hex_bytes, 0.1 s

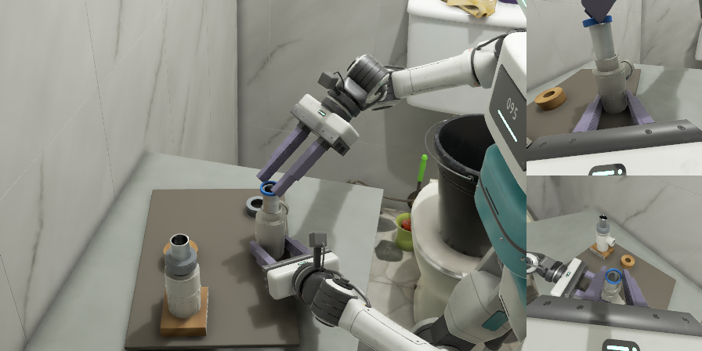R 27 673 922, -66 63 -41, -54 -2 84, 37. L 27 825 923, -38 31 87, 92 0 40, 54. Base. Camera 852, 1 58 81, 100 -2 0

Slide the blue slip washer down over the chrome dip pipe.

8348047E18017AB7F8C8F800800800800800800A8E800800800
